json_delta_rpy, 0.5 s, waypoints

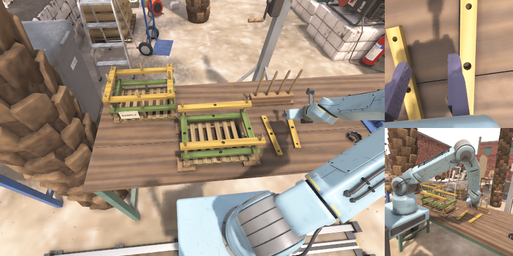R 511 -349 96, 58 0 -81, 0 -100 0, 44. Base. Head -6 54. Camera 12 177 756, 58 -6 -81, -10 -100 0

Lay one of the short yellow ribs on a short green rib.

{"arm": {"position": {"x": 15.6, "y": -45.6, "z": -43.3}, "rotation": {"roll": -0.2, "pitch": 0.5, "yaw": -10.0}}}
